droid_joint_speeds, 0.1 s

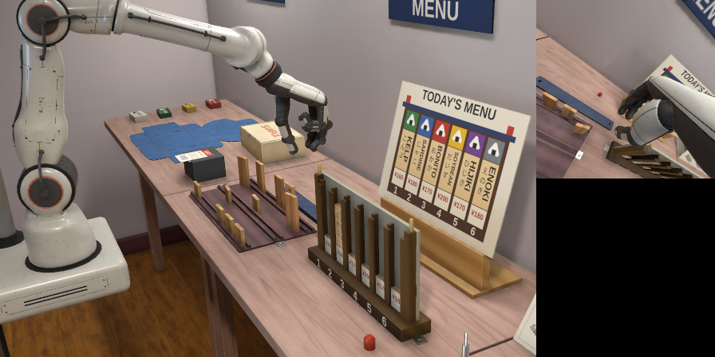R joints 11 4 106 2 39 -29, 649 -70 253, 1 -1 -100, 100 1 1, 27, tips 21 43 177, 34 91 178, 9 91 178, -14 57 94, -31 55 84. Torso joints 480. Base. Camera 25 -1405 732, 34 87 -36, 92 -39 -8

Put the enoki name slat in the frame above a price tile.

[-0.42, 0.04, 0.28, -0.29, -0.44, 0.78, 0.80, 0.000, 0.000, 0.000, 0.000, 0.000, 0.000, 0.000, 0.000, 0.000, 0.000, 0.000, 0.000, 0.000, 0.000, 0.000, 0.000, 0.000, 0.000, 0.00]
